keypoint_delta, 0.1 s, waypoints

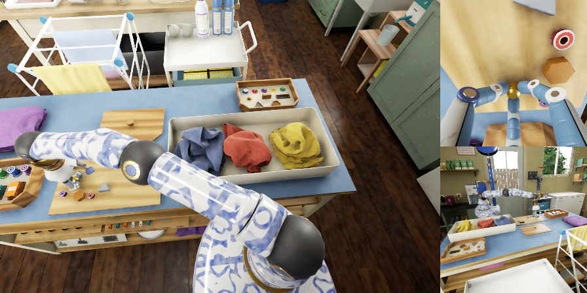R -513 709 317, -17 98 8, -56 -3 -83, 14, tips 0 -16 146, 14 7 146, -12 7 146. Base. Camera 737, 0 84 54, 100 0 0

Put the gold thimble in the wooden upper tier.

R500500500493499487509500511t500507497i489495495m509494495 B500500500
